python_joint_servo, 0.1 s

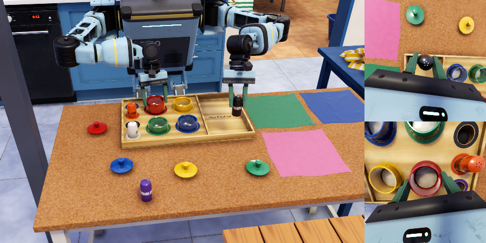R joints 117 27 -94 124 -110 87 -93, 427 -60 65, 26 4 -97, 18 -98 0, 75. L joints 122 43 -86 94 74 -75 43, 640 220 157, 44 -8 -89, -17 -98 0, 35. Torso joints 369. Base. Camera 1700 -136 838, -82 12 -57, 15 99 0
right.servo_j([2.040, 0.473, -1.633, 2.161, -1.921, 1.515, -1.616])
right.gripper.move(0.075)
left.servo_j([2.132, 0.750, -1.503, 1.647, 1.297, -1.317, 0.750])
left.gripper.move(0.035)
torso.move(0.369)
base.move(0.000, 0.000, 0.000)

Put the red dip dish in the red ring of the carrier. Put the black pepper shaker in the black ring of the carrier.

right.servo_j([2.032, 0.473, -1.640, 2.160, -1.931, 1.511, -1.615])
right.gripper.move(0.069)
left.gripper.move(0.029)
